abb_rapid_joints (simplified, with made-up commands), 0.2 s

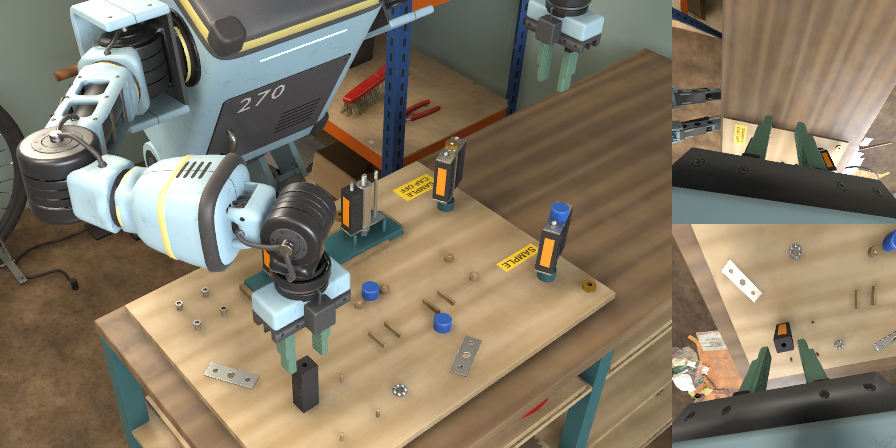R joints 127 45 -94 81 96 -92 -145, 588 -311 954, 0 0 -100, -2 100 0, 38. L joints 154 60 -106 114 112 -97 -36, 436 299 1058, 0 0 -100, 100 1 0, 32. Torso joints 381. Base. Camera 1187 -723 1762, -61 47 -64, 61 79 0
T_ROB_R: MoveAbsJ [127.0,45.3,-94.1,81.5,95.5,-92.4,-145.0], v10, fine, tool0;
T_ROB_R: g_MoveTo 38.0;
T_ROB_L: MoveAbsJ [154.3,59.6,-105.6,113.5,112.2,-97.0,-36.3], v10, fine, tool0;
T_ROB_L: g_MoveTo 31.8;
Set_torso [381.2];
Set_base [0.0,0.0,0.0];

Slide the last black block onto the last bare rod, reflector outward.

T_ROB_R: MoveAbsJ [125.7,45.5,-94.2,82.0,94.8,-91.2,-144.7], v60, fine, tool0;
Set_base [0.0,-0.1,0.0];
